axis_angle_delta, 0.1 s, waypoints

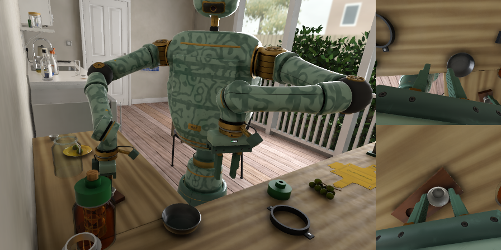R 500 -118 833, 0 0 -100, 63 77 0, 42. L 412 241 981, 0 0 -100, 72 -70 0, 35. Base. Camera 962 420 1304, -83 -46 -32, -50 86 7

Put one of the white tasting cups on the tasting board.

right position: 0.0 0.0 0.0; rotation: 0.05 0.33 0.94 0.6; gripper: 5.5
left position: 0.0 0.0 0.0; rotation: -0.32 -0.31 0.90 0.2
base: 0.0 0.0 0.0
